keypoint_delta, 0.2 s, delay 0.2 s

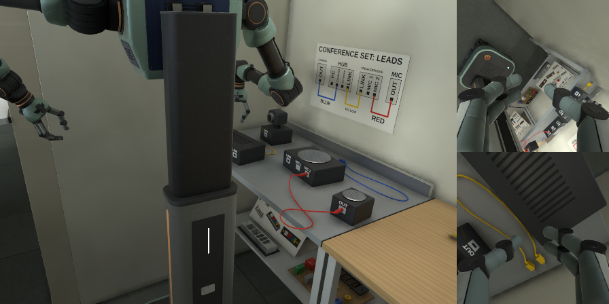R 54 477 1528, 0 100 0, -100 0 1, 28, tips 0 -23 145, 12 22 147, -12 22 147. L -593 431 1170, 45 81 37, 29 -52 80, 30, tips 0 24 146, 12 -23 147, -12 -23 147. Base. Camera 608, 1 39 92, 100 -3 0

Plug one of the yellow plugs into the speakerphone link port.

R501499498504501501495501502t500499500i500500500m500500500 L501500499501497503498502496t500500500i500500500m500500500 B517494528
